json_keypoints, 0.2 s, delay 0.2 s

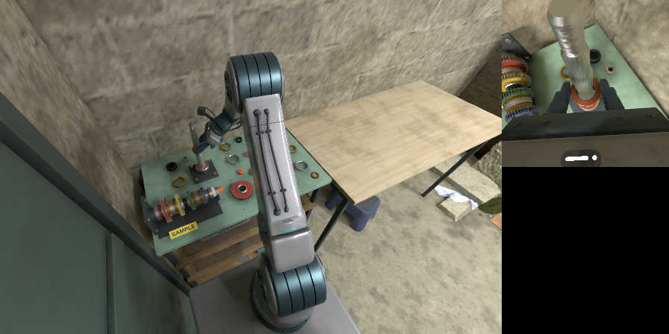R 647 52 160, 27 66 -71, 92 -39 -1, 47. Camera -5 117 746, 60 -28 -75, -42 -91 0
{"arm": {"points": [614.8, -26.7, 244.4, 616.2, 64.9, 160.0, 678.1, 39.0, 159.5]}}

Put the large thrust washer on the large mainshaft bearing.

{"arm": {"points": [614.2, -26.0, 184.5, 620.2, 63.7, 100.0, 673.0, 41.5, 99.7]}}
